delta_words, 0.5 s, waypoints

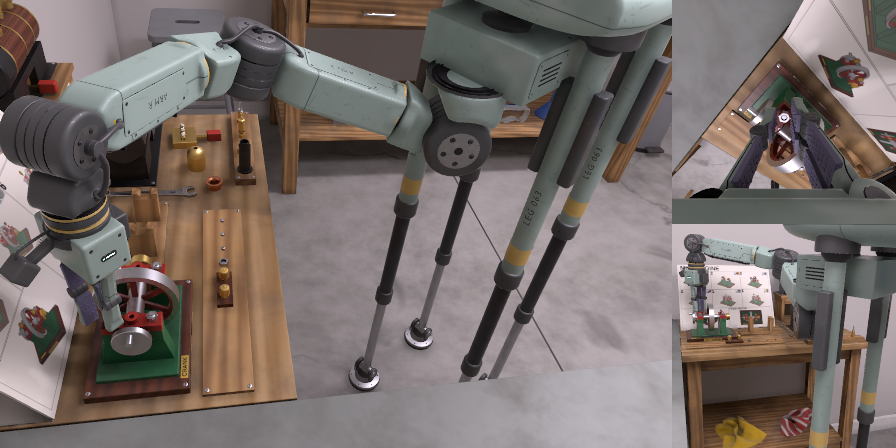R -233 546 442, 0 100 0, -81 0 59, 18. Base. Camera 666, 6 65 76, 100 -9 0

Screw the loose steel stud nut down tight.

R left 1 away 2 cw 38 close 8 B500500500
